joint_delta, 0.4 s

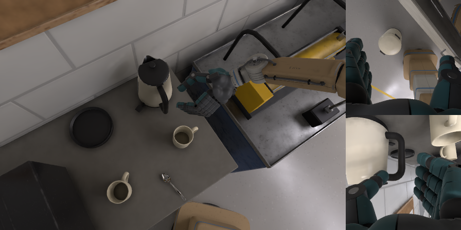R joints -44 94 84 11 40 -21, 395 -635 186, 76 36 -55, -38 92 8, 58, tips 0 -46 181, 43 38 184, 14 38 184, -14 38 184, -43 38 184. L joints 51 14 59 16 -108 98, 653 241 127, 0 0 -100, 0 -100 0, 156, tips 0 97 180, 43 -93 183, 14 -93 183, -14 -93 183, -43 -93 183. Torso joints 647. Camera 414 -317 932, 2 -31 -95, -97 -22 5

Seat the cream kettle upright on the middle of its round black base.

R514454560558397393492t500507500i500498500m500498500r500498500l500498500 L501500498500501500500
